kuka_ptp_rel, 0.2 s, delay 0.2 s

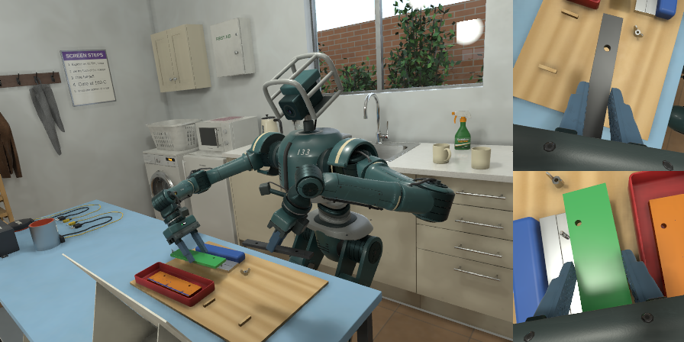R joints 73 29 -71 77 -76 82 -66, 509 -62 72, -19 52 -83, 94 33 -1, 52. L joints 74 73 -58 110 -70 80 -34, 436 264 187, 17 -51 -84, -95 -33 0, 23. Torso joints 368. Base. Camera 937 938 599, -55 -79 -25, -80 59 -11

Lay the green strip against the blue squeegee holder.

R: PTP_REL {A1 -0.72, A2 0.85, A3 -0.11, A4 1.25, A5 -0.25, A6 -0.58, A7 0.12}
R: GRIP(38.7)
L: GRIP(9.7)
